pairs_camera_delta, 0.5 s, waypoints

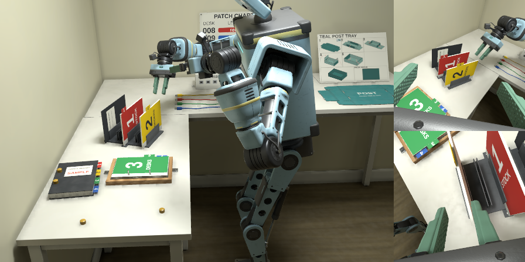R -168 -178 1871, -15 97 -16, -93 -9 37, 33. L -30 -215 1395, -55 -3 83, 82 -22 53, 110. Base. Camera 1692, -2 -90 -43

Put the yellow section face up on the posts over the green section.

R: position x=-16 y=+52 z=+2 rotation rx=+3.5 ry=-4.1 rz=+0.5 | L: position x=+0 y=+0 z=+0 | base forward=+0 left=+0 turn_left=+0.0
